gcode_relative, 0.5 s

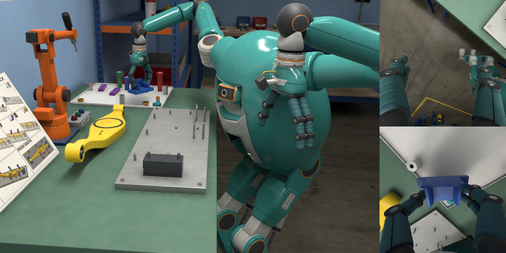R 271 -560 905, -1 0 -100, -91 -41 1, 62, tips 0 -39 145, 12 40 147, -12 40 146. L 300 466 1034, -1 -1 -100, 0 -100 1, 126, tips 0 75 145, 12 -74 147, -12 -74 147. Base. Camera 843 1087 1330, -42 -84 -34, -90 44 3

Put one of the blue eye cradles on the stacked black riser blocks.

T1 G91 G1 X38.9 Y142.1 Z10.0 A0.3 B0.3 C25.0 S47.3
